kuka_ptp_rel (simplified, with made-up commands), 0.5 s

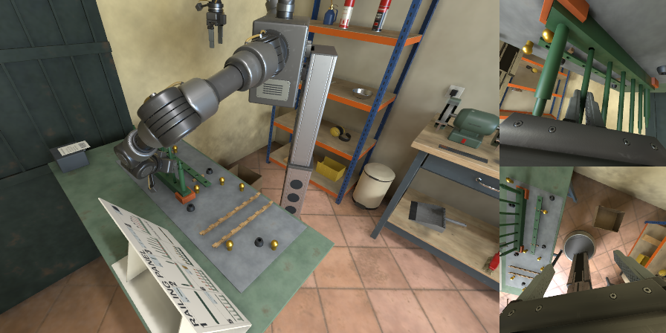R joints 156 17 -125 129 -41 42 -159, 361 -138 506, 0 0 -100, 0 -100 0, 110. L joints 69 70 -111 96 -27 41 -152, 393 344 144, -3 -83 -56, 100 -3 0, 11. Torso joints 905. Base. Camera -37 1026 710, 14 -79 -60, -98 -21 6

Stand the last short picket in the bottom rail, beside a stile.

L: PTP_REL {A1 -1.61, A2 -1.15, A3 -0.13, A4 -1.62, A5 1.30, A6 0.20, A7 -0.49}
L: GRIP(0.0)
